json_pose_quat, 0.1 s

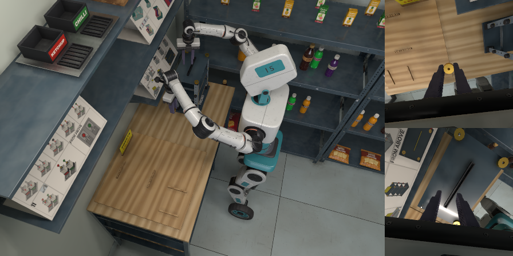R 551 -184 382, 4 0 -100, -91 -41 -3, 38. L 508 164 360, 0 0 -100, -4 -100 0, 24. Base. Camera 55 1093 1727, 19 -52 -83, -94 -34 -1
{"right": {"position": [0.551, -0.184, 0.382], "rotation": [0.011, -0.838, 0.545, -0.015], "gripper": 0.038}, "left": {"position": [0.508, 0.164, 0.360], "rotation": [0.001, 1.000, -0.018, 0.000], "gripper": 0.024}, "base": [0.000, 0.000, 0.000]}

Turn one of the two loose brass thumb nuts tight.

{"right": {"position": [0.550, -0.186, 0.382], "rotation": [0.012, -0.838, 0.545, -0.014]}, "left": {"position": [0.508, 0.162, 0.361], "rotation": [0.000, 1.000, -0.019, 0.000], "gripper": 0.000}, "base": [0.000, 0.000, -0.067]}
